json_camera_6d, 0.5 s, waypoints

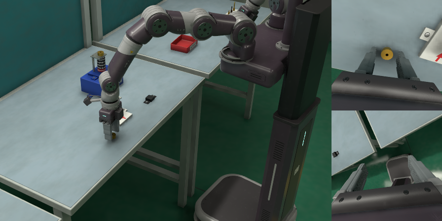R 326 -371 2143, -45 73 51, 66 -11 74, 94. L -205 84 1765, -2 83 56, 37 -51 78, 48. Base. Camera 1925, 2 -83 -55
{"right": {"position": [0.326, -0.371, 2.143], "rotation": [-0.599, -0.675, 0.431, 0.659, -0.111, 0.744], "gripper": 0.094}, "left": {"position": [-0.205, 0.084, 1.765], "rotation": [-0.930, -0.217, 0.297, 0.368, -0.512, 0.776], "gripper": 0.048}, "base": [0.000, 0.000, 0.000]}

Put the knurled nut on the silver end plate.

{"right": {"position": [0.326, -0.370, 2.143], "rotation": [-0.599, -0.675, 0.431, 0.659, -0.110, 0.744], "gripper": 0.094}, "left": {"position": [-0.205, 0.092, 1.770], "rotation": [-0.927, -0.225, 0.300, 0.374, -0.505, 0.778], "gripper": 0.048}, "base": [0.000, 0.000, 0.000]}
